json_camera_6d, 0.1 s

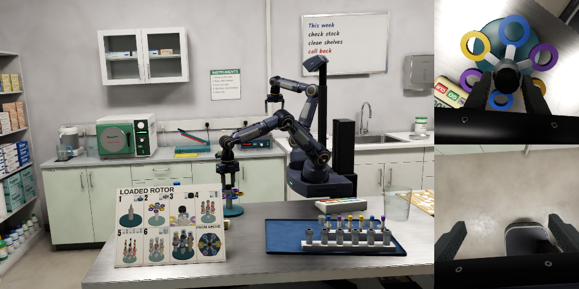R 422 -253 2613, 3 89 45, 100 -6 6, 110. L 57 210 1791, 4 98 19, 88 -13 45, 41. Base. Camera 690, -4 -98 -19
{"right": {"position": [0.422, -0.253, 2.613], "rotation": [-0.078, -0.450, 0.889, 0.997, -0.060, 0.057], "gripper": 0.110}, "left": {"position": [0.057, 0.210, 1.791], "rotation": [-0.467, -0.148, 0.872, 0.883, -0.128, 0.452], "gripper": 0.041}, "base": [0.000, 0.000, 0.000]}

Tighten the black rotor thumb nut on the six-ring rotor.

{"right": {"position": [0.422, -0.253, 2.613], "rotation": [-0.078, -0.451, 0.889, 0.997, -0.059, 0.057], "gripper": 0.110}, "left": {"position": [0.058, 0.210, 1.790], "rotation": [-0.817, -0.074, 0.572, 0.575, -0.181, 0.798], "gripper": 0.041}, "base": [0.000, 0.000, 0.000]}
